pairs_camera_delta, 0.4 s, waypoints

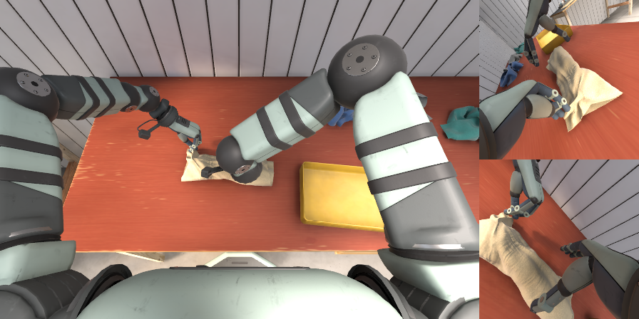R -8 0 669, -6 42 90, 4 -90 43, 81, tips 13 -19 99, 17 94 102, 3 97 101, -11 98 98. L -151 -33 731, 0 67 74, -100 -1 1, 0, tips 12 -52 99, 19 -35 101, 4 -36 101, -11 -41 102. Base. Head 0 62. Camera 1515, 0 -47 -88

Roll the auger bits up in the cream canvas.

R: position x=+35 y=-1 z=-8 rotation rx=-1.4 ry=-8.3 rz=-1.1 grip=-1 thumb thumb_x=+0 thumb_y=+0 thumb_z=+0 index index_x=+0 index_y=+3 index_z=-2 middle middle_x=+0 middle_y=+0 middle_z=+0 ring ring_x=+0 ring_y=-1 ring_z=+1 | L: position x=+1 y=+0 z=+0 grip=+1 thumb thumb_x=-2 thumb_y=+16 thumb_z=+6 index index_x=+1 index_y=-7 index_z=+1 middle middle_x=-1 middle_y=-7 middle_z=+3 ring ring_x=+0 ring_y=-1 ring_z=+0 | base forward=+0 left=+0 turn_left=+0.0 | head pan=+0.1 tilt=-0.1
